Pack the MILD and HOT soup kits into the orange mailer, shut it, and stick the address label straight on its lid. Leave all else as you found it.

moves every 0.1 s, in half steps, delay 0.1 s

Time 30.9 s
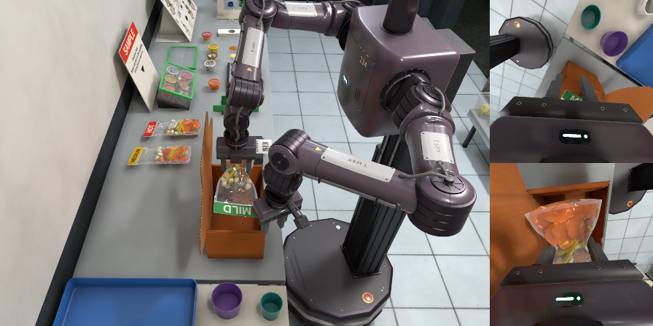C546 R497722452500600499600500500060e512628522 L520714398496600509410500457036e587634356

R497542504
R495568503
R491584500
R495592503
R499594503e506552472
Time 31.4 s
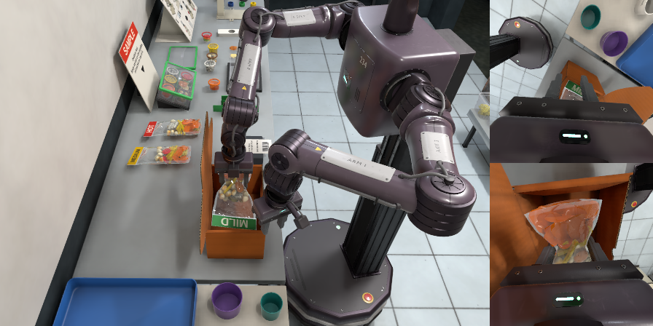C546 R495739452500600500600500500060e512637519 L520714398496600509410500457036e587634356

R502588504
R504578503
R502564504
R502550504
R501532502
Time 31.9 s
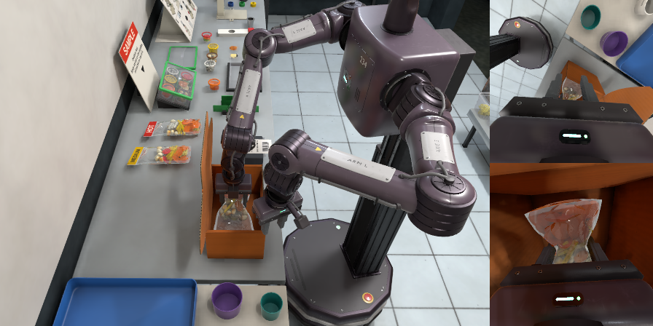C546 R495761453500600500600500500060e514651513 L521714398496600509410500457036e587634356

R503518501500500500540
R504506503500500500540
R502500504498500501540
R501498502498500501540
R501498502500500500528
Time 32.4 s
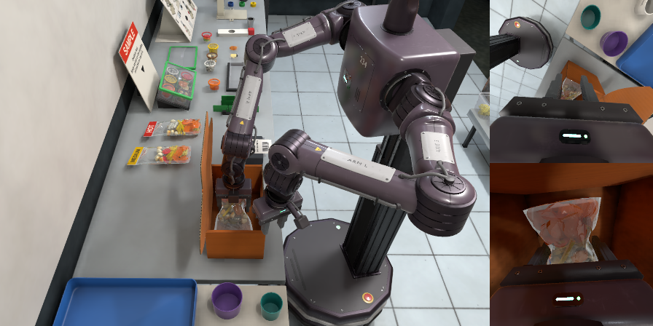C546 R495765453500600499600500500087e515654512 L521714398496600509410500457036e587634356

hold
hold
hold
R502498504
hold
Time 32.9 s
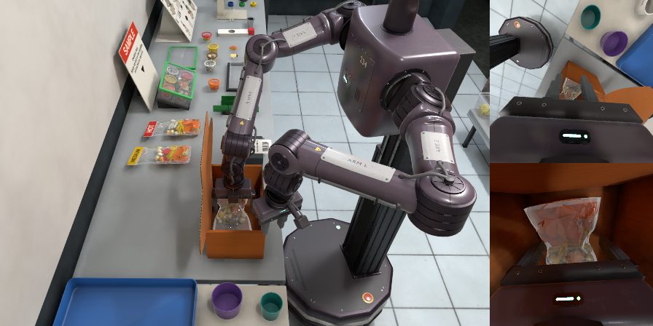C546 R495765452500600500600500500108e515654512 L521714398496600509410500457036e587634356

hold
hold
hold
hold
hold
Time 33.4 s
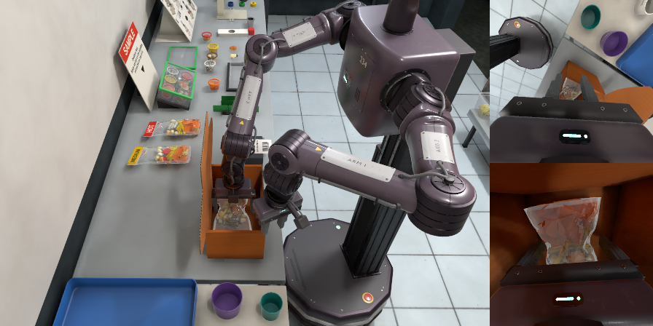C546 R495765452500600500600500500108e515654512 L521714398496600509410500457036e587634356

hold
R504480503
R504458503
R504436503
R508416503e489448514
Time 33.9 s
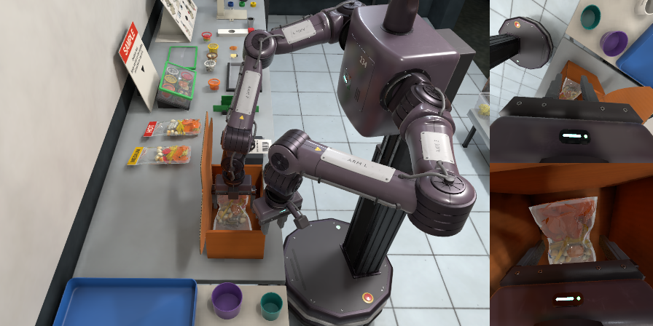C546 R495759453500600499600500500108e514652514 L520714398496600509410500457036e587634356

R509396504e491434518
R511384508500502500500e494432523
R512390530498512501500e490440547
R514410560497522499500e487454578
R515448593494536501500e488474611
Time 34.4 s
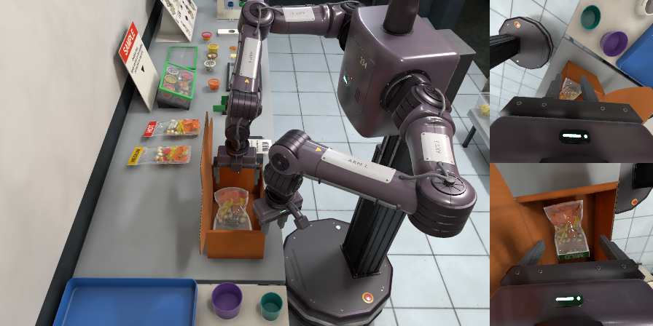C546 R497731456499600498600501494108e511634523 L521714397496599509410500457036e587634356

R516484617492546502500e494498632
R512498628492548502500e507508635
R510502627494548501500e520508631
R506504624494548501500e534508626
R502504624495546503500
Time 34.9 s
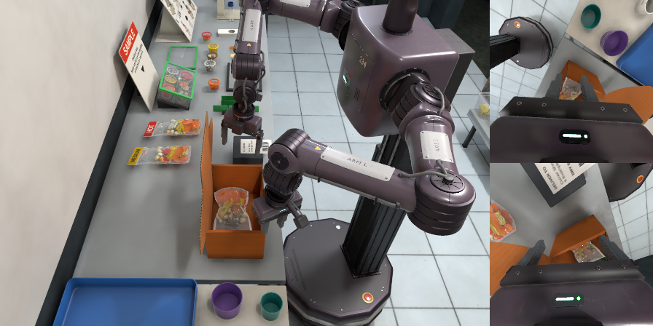C546 R500727489495600492588501452108e512632559 L520714398496600509410500457036e587634356

R495504625496544504500
R488504624496542504500
R479506624497542504500e570510592
R468508621497542504500e572510578
R451512612497540504500e563512560
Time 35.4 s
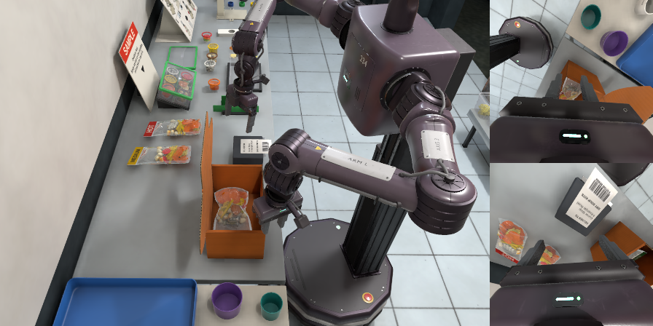C546 R497728523487599491560501420108e530635591 L521713398496600509410500457036e587633356

R434514605497540504500e542514535
R417514588499538503500e512506510
R404518572499536503500e487506491
R398520555499532503500e467502474
R398518546501528502500
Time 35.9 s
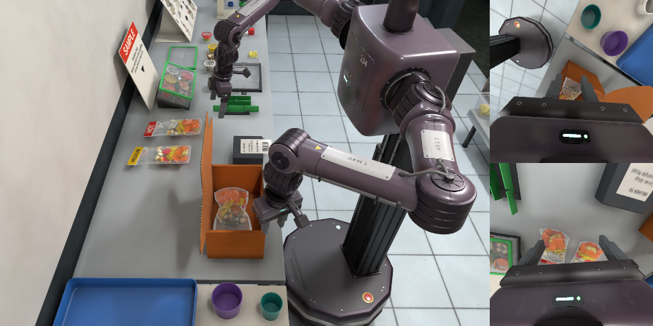C546 R474733548482598495527499404108e539638600 L520714398496600509410500457036e587634356

R407514537502524504500
R422512528499520503500
R439510521499516503500
R453506517501512502500
R469504513501508502500
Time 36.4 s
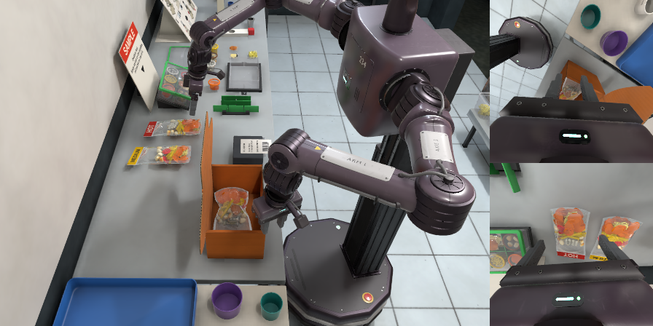C546 R452737558481598498507500400108e528640590 L520714398496600509410500457036e587634356

R483502506501504502500
R495500503
hold
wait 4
R504500498
hold
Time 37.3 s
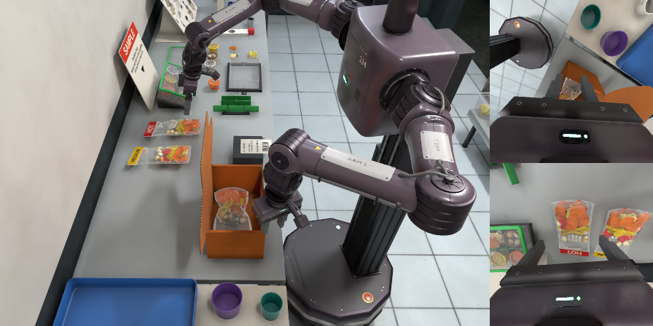C546 R448738559480598499505500400108e526641587 L520714398496600509410500457036e587634356

R502498499
hold
hold
R496512497494502501500
R490530494487504500500
R481550489479504499500
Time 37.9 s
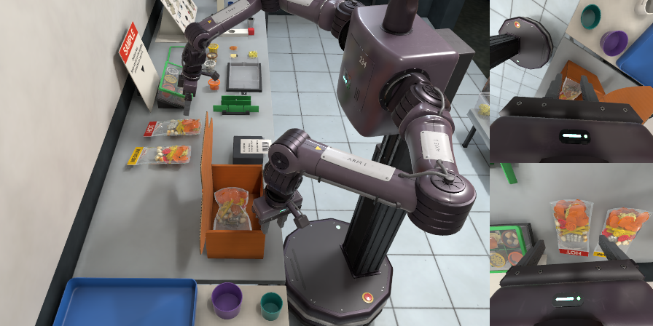C546 R448739558480598498504498400108e525642587 L521714398496600509410500457036e587634356

R474562488475504499500
R478564491478504500500e479544466
R483558493480502501500e480540465
R492550497
R500544504496502502500
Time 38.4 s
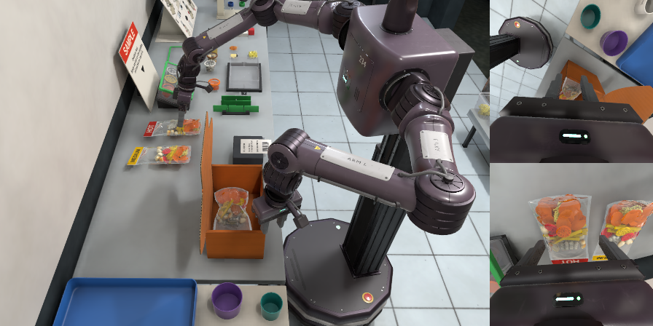C546 R441755556481596479501478402108e521652580 L520714398496600509410500457036e587634356

R502534508
R502528513
R503522510
R504518504
R503508501
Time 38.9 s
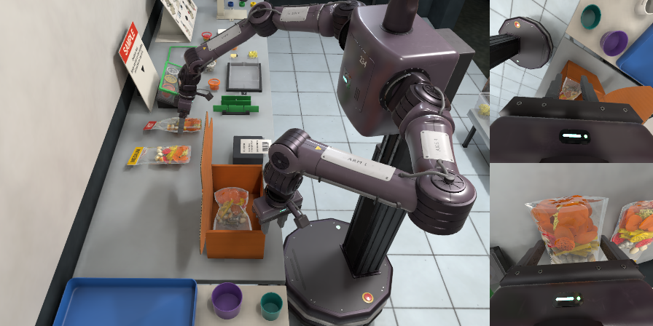C546 R441765558480595477500477403108e521659576 L521714398496600509410500457036e587634356

hold
hold
R503498501500500500490
R503500501500500500490
R504500500500500500490
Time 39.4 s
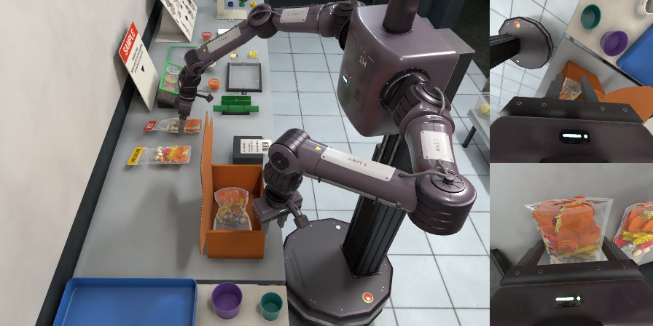C546 R441767558480595477500477403108e520659575 L521714398496600509410500457036e587634356

hold
hold
R502498499500500500490
R502498499500500500490
R502498499500500500490
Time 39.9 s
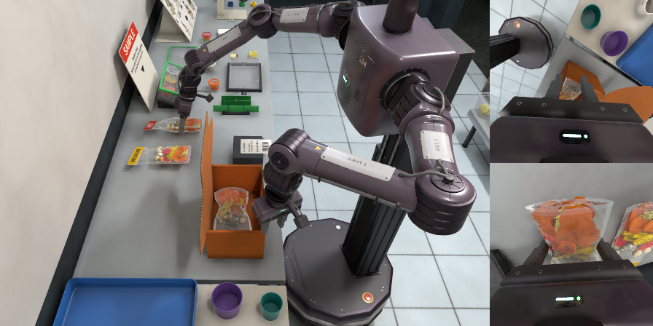C546 R441767558480595478500477403088e520660575 L520714398496600509410500457036e587634356

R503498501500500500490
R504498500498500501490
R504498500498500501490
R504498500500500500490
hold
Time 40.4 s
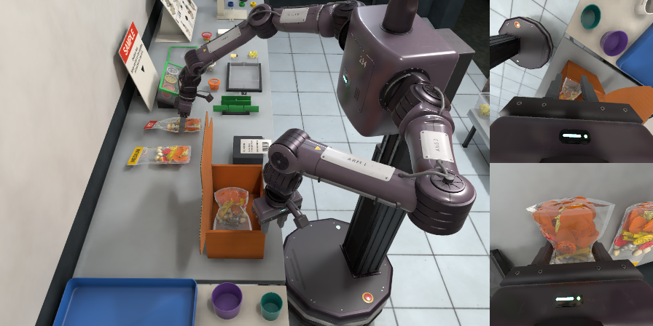C546 R441767558480595477500477403070e521660575 L520714398496600509410500457036e587634356

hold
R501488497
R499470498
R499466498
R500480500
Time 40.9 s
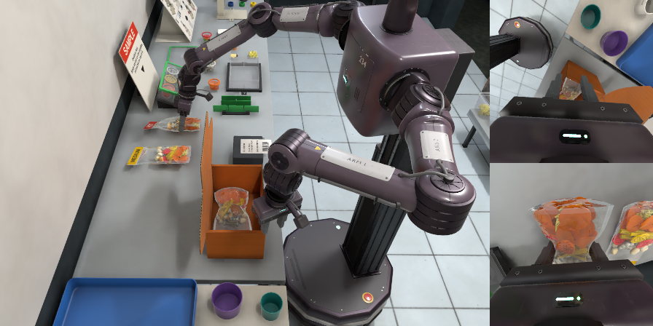C546 R440764558480595477500477403061e521658576 L520714398496600509410500457036e587634356

hold
R502496499
hold
hold
hold
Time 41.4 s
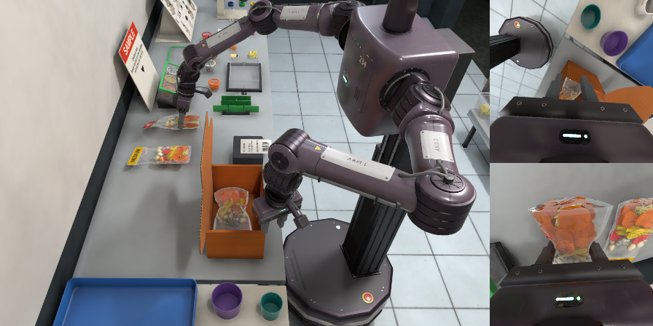C546 R440762558480595477500477403060e521657577 L520714398496600509410500457036e587634356

R505490502500498500500
R516460501504490500500
R530430501510480502500
R553418503515468504500e525434550
R577422506520456504500
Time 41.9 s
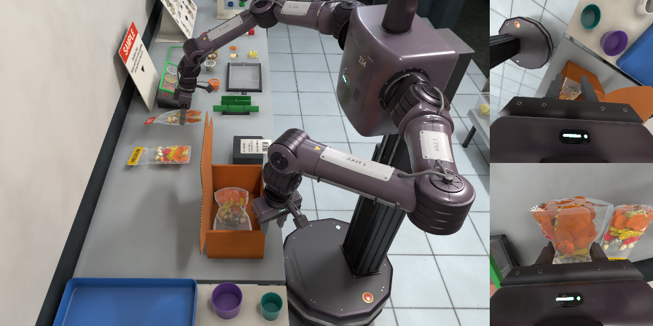C546 R443754558481596479508480402060e523651582 L520714398496600509410500457036e587634356

R588430506521450503500
R588440501519450502500
R586448497514448502500
R589454494510448502500
R591460490506448499500
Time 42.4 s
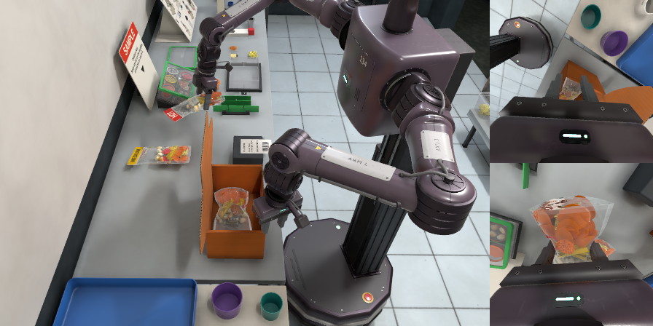C546 R465736558485598489551498414060e537638598 L521714398496600509410500457036e587634356

R592466488504446498500
R590470484504446498500e545498527
R590470480504446498500e539498521
R589472467501446497500e529500513
R584474449501448497500
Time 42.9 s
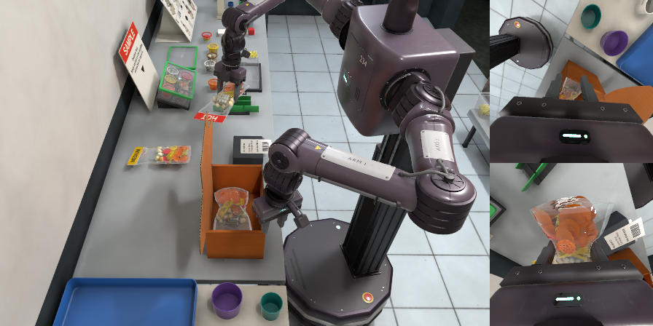C546 R490726554491599487587501450060e552637607 L521714398496600509410500457036e587634356

R569478423503454496500
R549482397501462497500
R523490381501476497500
R504498377500488500500e398462421
R494500376500492500500
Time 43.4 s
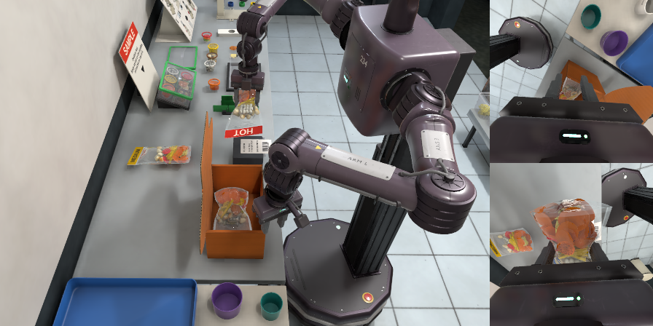C546 R505721531498599486599500487060e542633602 L521714398496600509410500457036e586634356

R491498379499494498500
R493500378497494499500
R491500379498494501500
R490500377498496501500e443494385
R490500377498496501500e455496382
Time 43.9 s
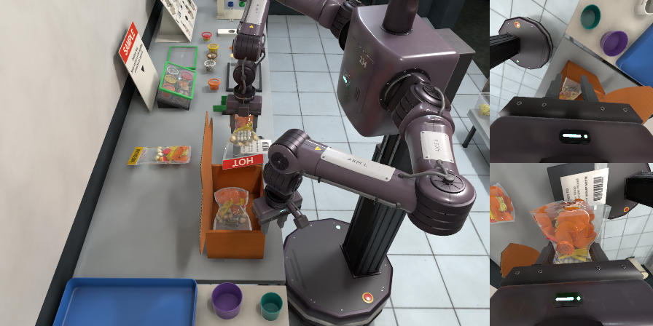C546 R502722496499599486600500494060e518628574 L520714398496600509410500457036e587634356

R491498384500494500500e467500385
R492498390500494500500
R494498402498496501500
R494500420498496501500
R494498438
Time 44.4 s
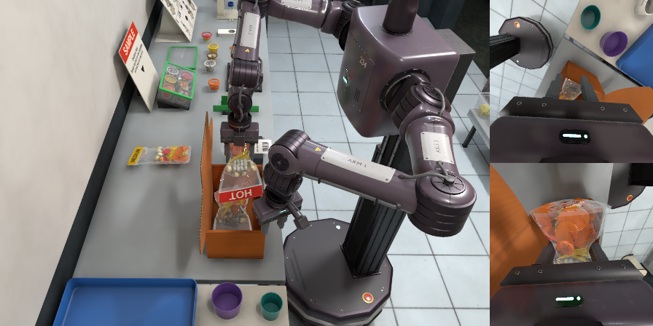C546 R499722464500599487600499498060e510629543 L520714397496600509410500457036e587634356

R497498453498498501500
R500498469
R500498482
R501498493
hold
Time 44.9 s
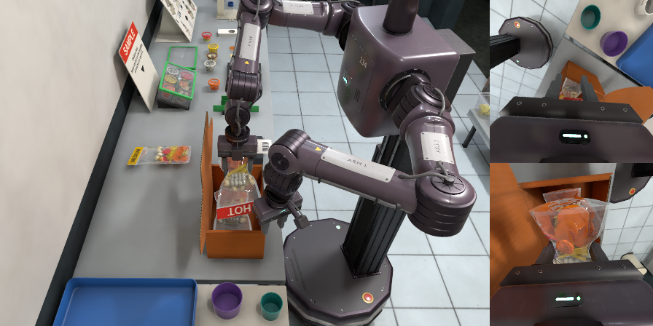C546 R498722451501599486600499500060e510630531 L520714398496600509410500457036e587634356

hold
hold
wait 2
R500498504
hold
hold
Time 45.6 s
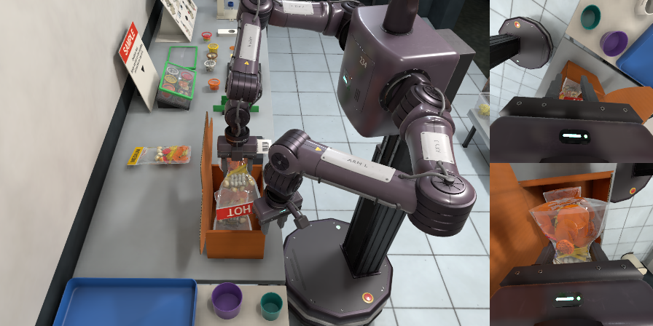C546 R498722451500599486600500500060e510630531 L521714398496600509410500457036e587634356

hold
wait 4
R500516504
R498538505e499516489
R497564504501498502500
R495580503
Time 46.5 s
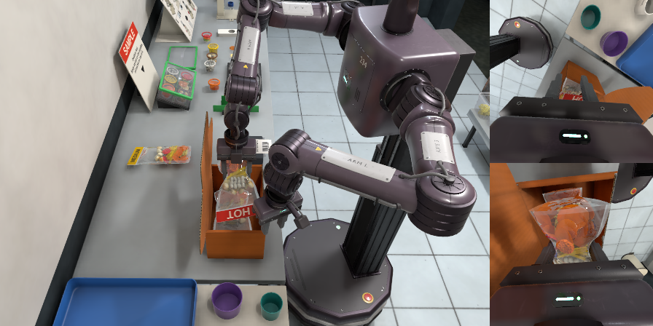C546 R497727452500599486600500500060e510632530 L521714398496600509410500457036e587634356

R497582504
R499572503
R502558504
R502544504
R502530504e504516489
